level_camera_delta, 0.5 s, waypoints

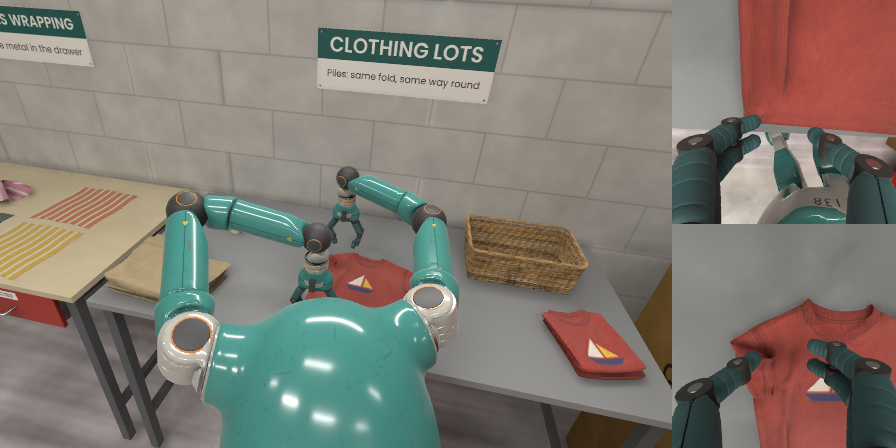R 60 744 1109, 1 100 -1, 97 -1 -23, 48, tips 0 -33 146, 12 32 147, -12 32 147. L -24 741 764, 0 100 0, 97 0 -23, 48, tips 0 33 145, 12 -32 147, -12 -32 146. Base. Camera 828, 2 52 85, 100 -4 0

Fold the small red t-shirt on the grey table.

R504567504500500500501t500500500i500500500m500500500 L505565501500500500501t500501500i500500500m500500500 B500500500
